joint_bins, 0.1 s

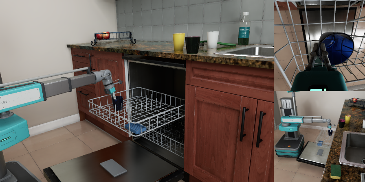R joints -90 139 163 -9 -77 9, 83 825 573, 16 22 -96, 98 -16 12, 4. Torso joints 260. Camera 1173 -156 1062, -64 71 -28, 75 66 -4

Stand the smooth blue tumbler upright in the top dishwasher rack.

128 128 128 128 128 128 86 128
